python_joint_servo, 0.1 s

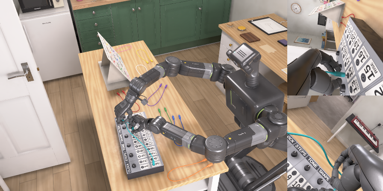R joints 115 20 -93 57 83 -66 29, 718 -120 180, 0 0 -100, 98 18 0, 0, tips 18 41 105, 20 49 106, 7 45 63, -10 43 56, -22 42 51. L joints 97 6 -89 63 89 -26 -47, 676 -151 88, 63 -22 -75, 6 97 -23, 12, tips 15 -34 124, 24 -61 125, 6 -60 125, -10 -40 63, -21 -40 56. Torso joints 174. Base. Camera 887 928 1213, -20 -75 -63, -95 31 -6
right.servo_j([2.003, 0.354, -1.627, 0.995, 1.453, -1.151, 0.510])
right.gripper.move(0.000)
right.move_thumb(0.018, 0.041, 0.105)
right.move_index(0.020, 0.049, 0.106)
right.move_middle(0.007, 0.045, 0.063)
right.move_ring(-0.010, 0.043, 0.056)
right.move_little(-0.022, 0.042, 0.051)
left.servo_j([1.685, 0.108, -1.555, 1.106, 1.557, -0.455, -0.828])
left.gripper.move(0.012)
left.move_thumb(0.015, -0.034, 0.124)
left.move_index(0.024, -0.061, 0.125)
left.move_middle(0.006, -0.060, 0.125)
left.move_ring(-0.010, -0.040, 0.063)
left.move_little(-0.021, -0.040, 0.056)
torso.move(0.174)
base.move(0.000, 0.000, 0.000)

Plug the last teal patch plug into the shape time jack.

right.move_thumb(0.021, 0.061, 0.091)
right.move_index(0.024, 0.032, 0.093)
right.move_ring(-0.011, 0.043, 0.056)
right.move_little(-0.021, 0.041, 0.051)
left.servo_j([1.765, 0.030, -1.584, 1.018, 1.601, -0.623, -0.872])
left.gripper.move(0.017)
left.move_thumb(0.015, -0.032, 0.124)
left.move_index(0.024, -0.062, 0.125)
left.move_middle(0.006, -0.062, 0.125)
left.move_ring(-0.010, -0.040, 0.067)
left.move_little(-0.021, -0.040, 0.058)
